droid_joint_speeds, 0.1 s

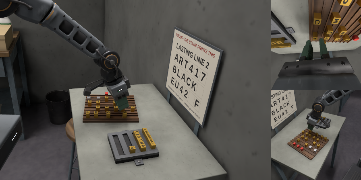R joints -24 29 101 -5 31 8, 544 205 933, 32 9 -94, -33 94 -2, 23. Torso joints 477. Camera 512 -533 1369, 9 89 -45, 99 -6 8

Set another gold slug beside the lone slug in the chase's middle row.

[-0.29, 0.02, 0.05, -0.77, -0.10, 1.64, 0.76, 0.000]
